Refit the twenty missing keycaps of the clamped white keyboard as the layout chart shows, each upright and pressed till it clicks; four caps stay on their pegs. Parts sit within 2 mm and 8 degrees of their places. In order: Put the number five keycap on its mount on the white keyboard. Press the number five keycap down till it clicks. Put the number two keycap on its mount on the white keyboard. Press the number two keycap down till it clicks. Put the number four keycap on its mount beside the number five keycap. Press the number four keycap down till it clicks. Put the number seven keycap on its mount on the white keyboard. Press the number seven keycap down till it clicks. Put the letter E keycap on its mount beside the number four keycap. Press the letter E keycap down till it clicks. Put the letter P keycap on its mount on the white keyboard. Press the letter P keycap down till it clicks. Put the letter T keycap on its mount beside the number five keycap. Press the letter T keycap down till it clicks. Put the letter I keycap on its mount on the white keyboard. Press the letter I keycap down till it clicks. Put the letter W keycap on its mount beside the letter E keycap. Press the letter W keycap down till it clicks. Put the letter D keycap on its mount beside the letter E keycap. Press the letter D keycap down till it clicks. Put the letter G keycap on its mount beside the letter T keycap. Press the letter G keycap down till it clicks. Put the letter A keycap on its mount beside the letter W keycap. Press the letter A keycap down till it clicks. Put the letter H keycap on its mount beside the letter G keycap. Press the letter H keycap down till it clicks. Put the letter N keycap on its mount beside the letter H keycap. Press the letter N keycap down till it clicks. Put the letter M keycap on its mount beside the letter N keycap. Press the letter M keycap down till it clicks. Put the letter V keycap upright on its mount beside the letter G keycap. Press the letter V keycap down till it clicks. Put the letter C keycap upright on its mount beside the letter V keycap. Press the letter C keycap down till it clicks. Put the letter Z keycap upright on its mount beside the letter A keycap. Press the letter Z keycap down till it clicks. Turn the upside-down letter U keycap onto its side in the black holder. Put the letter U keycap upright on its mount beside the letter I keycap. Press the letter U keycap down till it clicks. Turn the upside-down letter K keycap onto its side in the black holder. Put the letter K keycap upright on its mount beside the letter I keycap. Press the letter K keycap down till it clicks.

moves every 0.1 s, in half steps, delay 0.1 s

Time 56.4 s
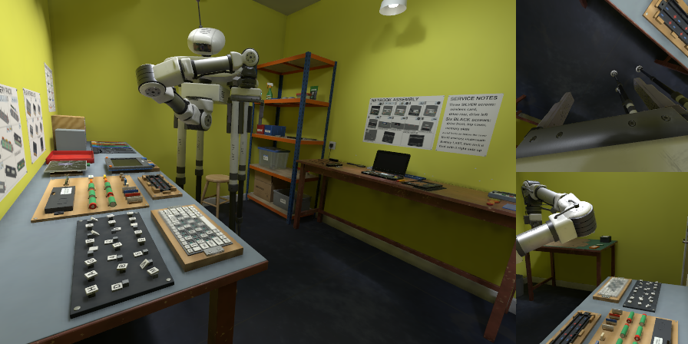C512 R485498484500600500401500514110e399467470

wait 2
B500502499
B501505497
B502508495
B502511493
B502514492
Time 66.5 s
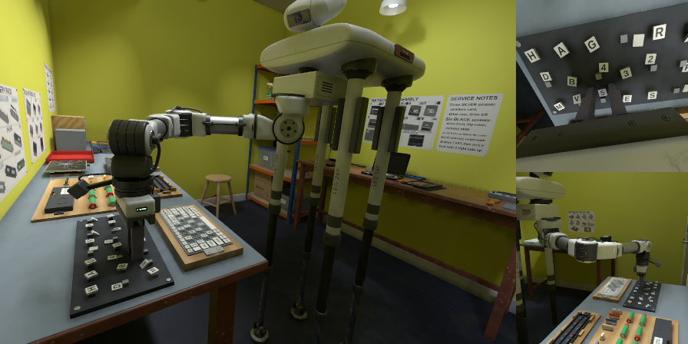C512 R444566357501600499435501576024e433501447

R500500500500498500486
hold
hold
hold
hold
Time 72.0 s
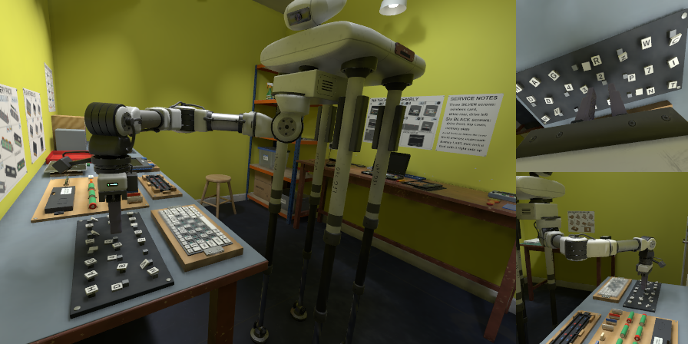C512 R425560367501600501449500586024e432498457

R490528495498502501500
R497524499
R500518500
hold
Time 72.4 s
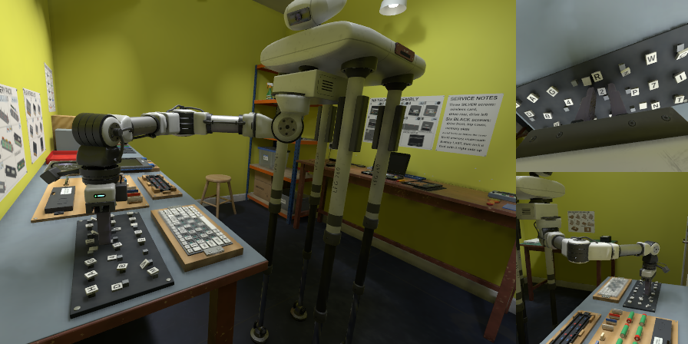C512 R422565366501600500450501587024e432500456

hold
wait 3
R500500500500500500487
hold
hold
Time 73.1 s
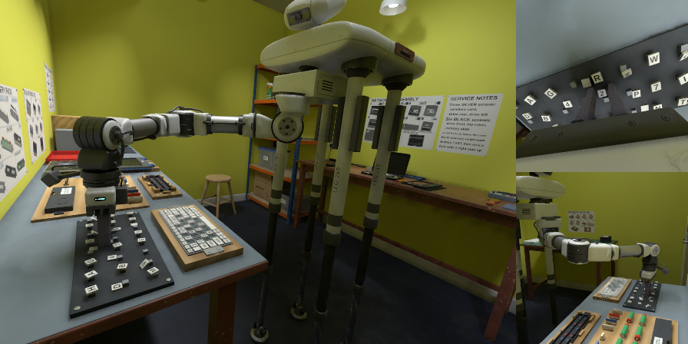C512 R422566366501600500450501587024e433501456

hold
R500500500500500500495
hold
R500492500
R500474500
R513464501
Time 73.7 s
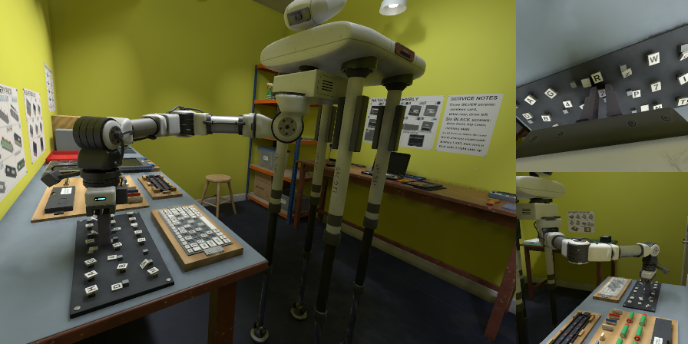C512 R422566366501600500450501587014e433501456

R537466501500496500500
R565476501500494500500
R591480502500492500500
R606486503500494500500e498500501
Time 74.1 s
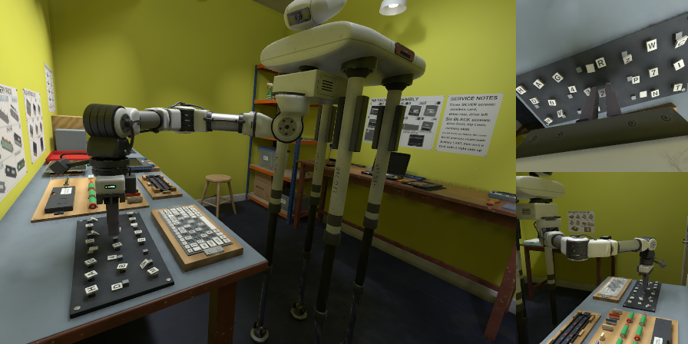C512 R429559366501600499448501585014e432497457

R612494503502492499500
R612502503501492497500
R612508503499492498500
R600514505500494500500
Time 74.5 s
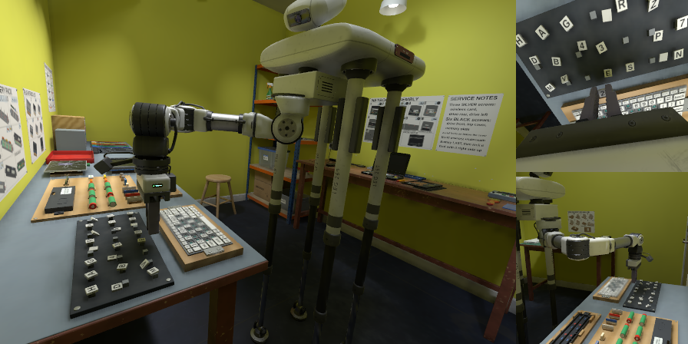C512 R450558367500600500444500583014e432497456

R576518503500494500500
R545520500
R520520501
R504516500
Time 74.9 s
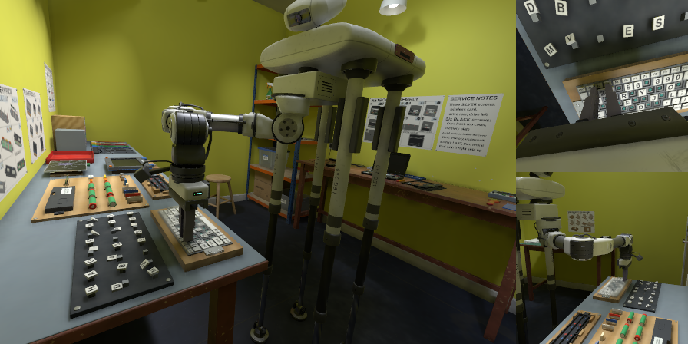C512 R466561368500600500440500580014e432498452

R500508500
hold
hold
R500504500500500500510
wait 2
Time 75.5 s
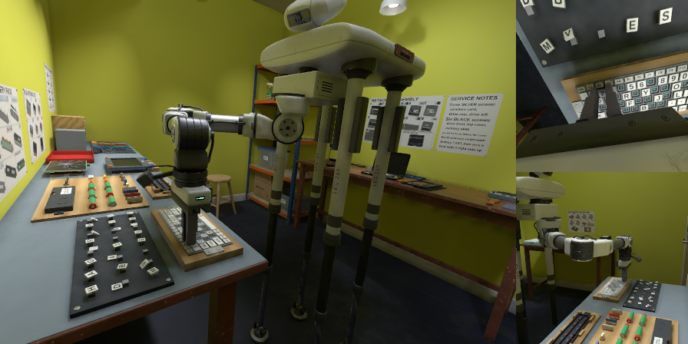C512 R467563368501600500441500580014e432499452

hold
hold
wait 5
R497498503503500501500
R493492511
